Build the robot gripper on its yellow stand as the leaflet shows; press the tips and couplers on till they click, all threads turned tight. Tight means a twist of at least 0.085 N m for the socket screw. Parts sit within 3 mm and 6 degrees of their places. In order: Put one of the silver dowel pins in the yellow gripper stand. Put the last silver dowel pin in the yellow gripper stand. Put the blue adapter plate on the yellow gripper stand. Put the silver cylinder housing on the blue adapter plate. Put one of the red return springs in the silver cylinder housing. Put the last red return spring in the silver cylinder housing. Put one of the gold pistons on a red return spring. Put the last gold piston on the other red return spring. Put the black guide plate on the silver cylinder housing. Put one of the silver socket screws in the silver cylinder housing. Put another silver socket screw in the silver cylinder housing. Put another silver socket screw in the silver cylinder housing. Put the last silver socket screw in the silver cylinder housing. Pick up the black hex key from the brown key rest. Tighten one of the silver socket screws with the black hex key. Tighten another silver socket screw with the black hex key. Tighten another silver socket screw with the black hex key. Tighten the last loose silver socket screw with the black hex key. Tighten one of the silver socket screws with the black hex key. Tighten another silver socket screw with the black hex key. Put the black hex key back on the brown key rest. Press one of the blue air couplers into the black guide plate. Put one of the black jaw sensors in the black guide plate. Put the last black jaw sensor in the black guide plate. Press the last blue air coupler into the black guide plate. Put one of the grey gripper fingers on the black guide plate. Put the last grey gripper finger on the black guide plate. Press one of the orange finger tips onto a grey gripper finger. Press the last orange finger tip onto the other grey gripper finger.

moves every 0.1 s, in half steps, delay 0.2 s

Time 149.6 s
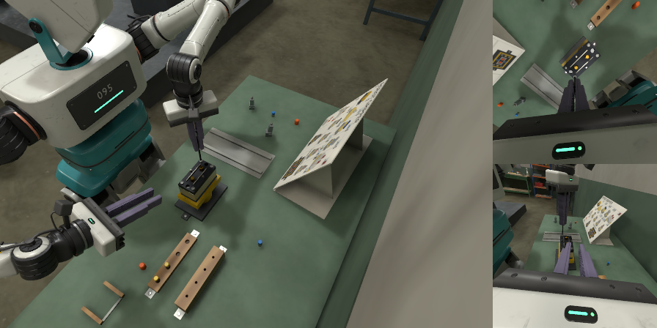C553 R447667352561534571576500435020e331637297 L468676398500600499409500459004e487598470

L536508479501474502500
L528516485500482500500
L515512493499490498500
hold
L500500500
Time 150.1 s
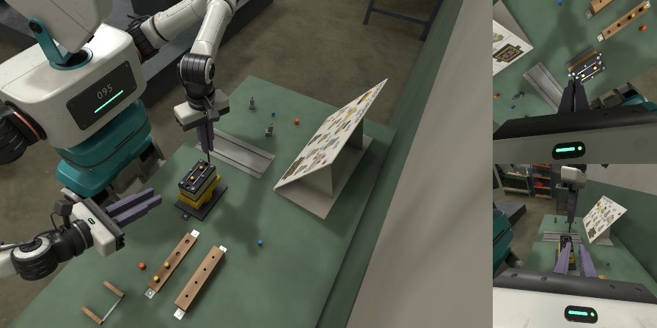C553 R447667352561534571576500435020e331637297 L476674393499600500418499443004e487598467

hold
hold
L499508498
L499514498499502498500
L500516500
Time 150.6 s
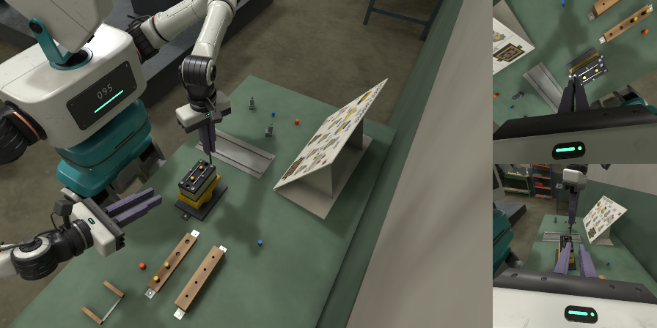C553 R447667352561534571576500435020e331637297 L476675393500600499418499442004e487598467

L502512499
L500510500
L500510500
hold
hold
